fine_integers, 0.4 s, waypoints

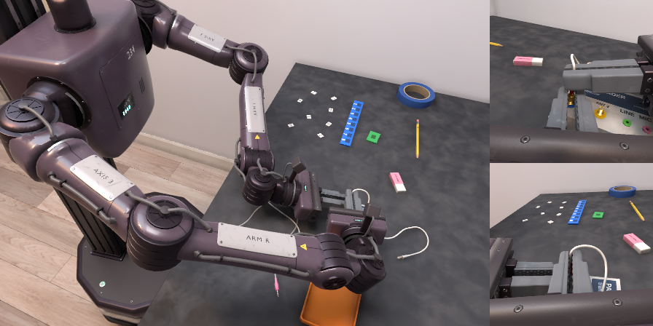R 667 -58 71, -6 97 -21, 100 6 0, 3. L 658 -57 45, 96 18 -22, 19 -98 0, 8. Camera 546 -589 706, -16 66 -73, 97 23 0
66706,-5807,7106,-13169,-13986,-10589,320,65846,-5720,4455,-23561,-2285,-18825,833

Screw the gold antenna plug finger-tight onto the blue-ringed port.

66710,-5798,7106,-13160,-13969,-10626,132,65951,-5275,4455,-25265,2165,-20253,0
